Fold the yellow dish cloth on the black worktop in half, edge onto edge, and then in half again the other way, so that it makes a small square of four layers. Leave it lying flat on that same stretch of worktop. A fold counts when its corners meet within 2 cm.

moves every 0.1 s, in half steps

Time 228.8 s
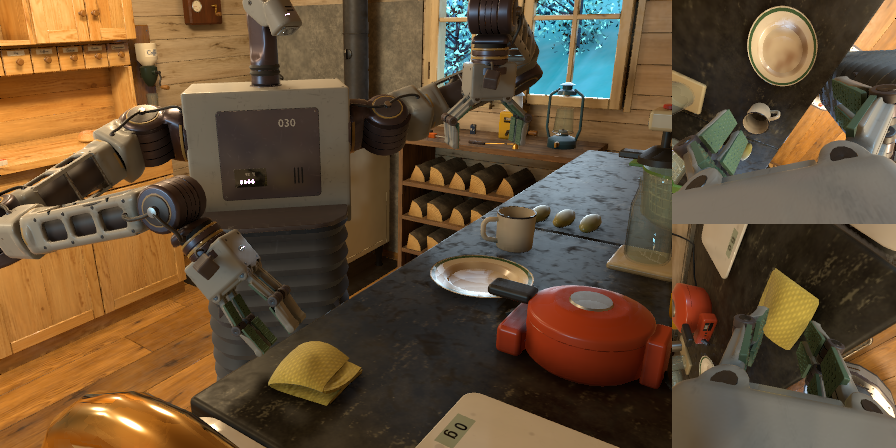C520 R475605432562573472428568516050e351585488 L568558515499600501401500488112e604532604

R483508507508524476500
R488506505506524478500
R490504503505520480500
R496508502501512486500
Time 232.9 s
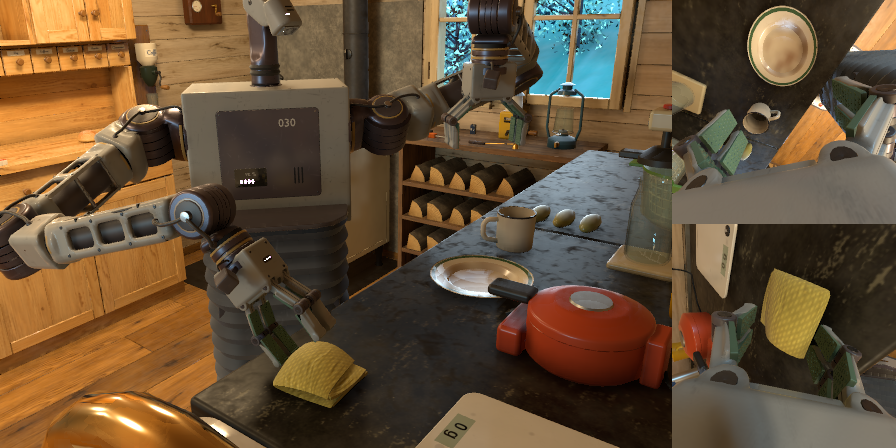C520 R485608430559575469434567535076e360588484 L568558515500600501401500488112e604532604

R490500505497500492496
R481502511493500485492
R481506511491500483500
R487508507491500483500
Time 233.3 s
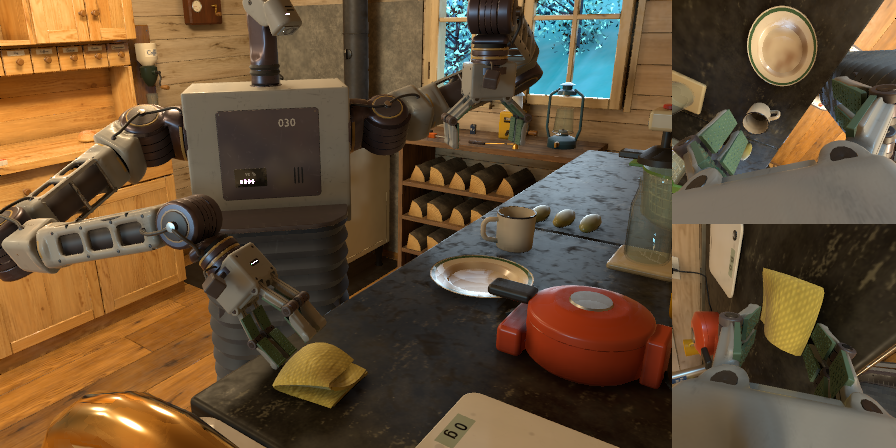C520 R482610432566567465441575531068e354591489 L568558515500600501401500488112e604532604

R496506502
R504502498498500498500
R508498497
R506498498
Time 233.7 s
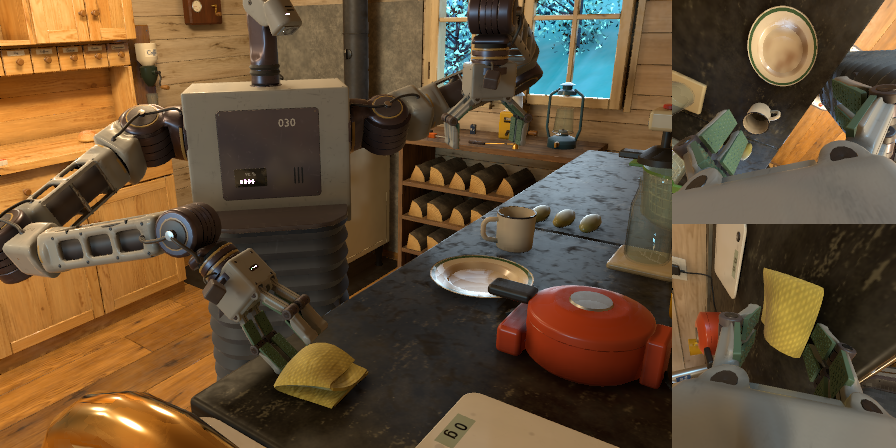C520 R483610431568564464443577530068e353593491 L568559515499600501401500488112e604532604

R502496500
hold
hold
hold
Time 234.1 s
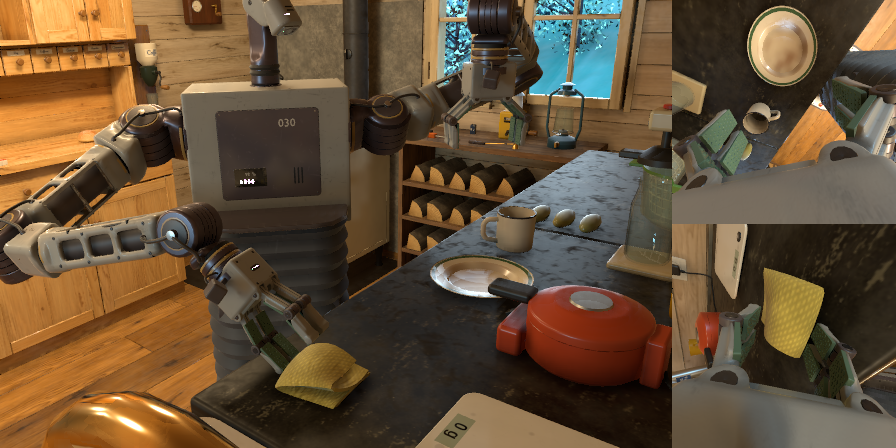C520 R484610431568564464443576530068e354593490 L568558515500600501401500488112e604532604

R500496502503500508508
R504496504509500517518
R510498505512500523500
R516500505514500529513
